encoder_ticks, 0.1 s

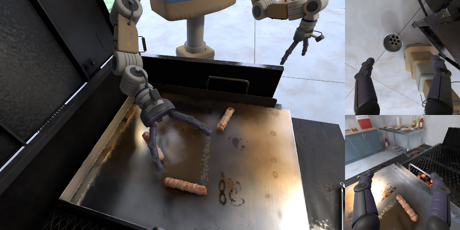R joints 72 39 -117 27 19 15 -151, 707 -494 415, 94 13 -32, 10 -99 -12, 126, tips 0 -74 146, 0 74 147. L joints 31 4 -9 83 20 -114 78, 452 279 290, 0 0 -100, 0 -100 0, 126, tips 0 75 146, 0 -74 147. Torso joints 641. Camera 944 -624 806, -64 29 -71, 47 88 -6
2864,2488,720,2355,2270,2223,330,126,0,-74,146,0,74,147,2400,2091,1941,2992,2273,748,2936,126,0,75,146,0,-74,147,641

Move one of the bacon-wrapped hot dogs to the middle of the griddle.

2867,2502,767,2381,2239,2223,282,126,0,-74,146,0,74,147,2403,2090,1947,2998,2259,742,2945,126,0,75,146,0,-74,147,617
